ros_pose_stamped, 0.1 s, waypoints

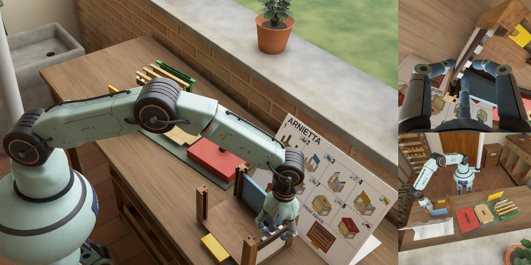R 559 -339 136, -1 -1 -100, -26 97 -1, 38, tips 0 -28 146, 22 14 146, -22 14 146. Base. Camera 102 -924 1131, 27 70 -66, 93 -36 0
pose: {position: {x: 0.5587, y: -0.3390, z: 0.1358}, orientation: {x: 0.132, y: -0.991, z: 0.003, w: 0.005}}
gripper: {position: 0.0376}
thumb: {thumb_x: 0.0000, thumb_y: -0.0282, thumb_z: 0.1463}
index: {index_x: 0.0220, index_y: 0.0141, index_z: 0.1458}
middle: {middle_x: -0.0220, middle_y: 0.0139, middle_z: 0.1456}
base: {forward: 0.0000, left: 0.0000, turn_left: 0.000}

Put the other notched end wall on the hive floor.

pose: {position: {x: 0.5587, y: -0.3390, z: 0.1358}, orientation: {x: 0.127, y: -0.992, z: 0.002, w: -0.001}}
gripper: {position: 0.0434}
thumb: {thumb_x: 0.0000, thumb_y: -0.0252, thumb_z: 0.1472}
index: {index_x: 0.0250, index_y: 0.0151, index_z: 0.1468}
middle: {middle_x: -0.0250, middle_y: 0.0149, middle_z: 0.1466}
base: {forward: -0.0004, left: -0.0003, turn_left: 0.000}
